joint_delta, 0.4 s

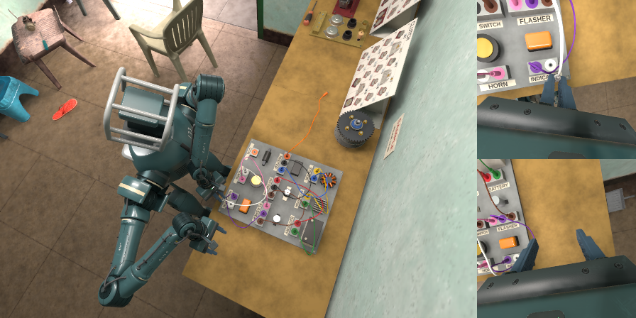R joints 114 72 -89 139 89 -91 67, 365 -255 173, 42 -2 -91, -1 -100 1, 70. L joints 150 -12 -115 122 106 -38 101, 287 -89 100, 37 -15 -92, -38 -93 0, 9. Torso joints 331. Base. Camera 555 -267 1231, -22 30 -93, 91 39 -9

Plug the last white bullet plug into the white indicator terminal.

R500501500501500500499500 L480428465526239463818492 B500500500
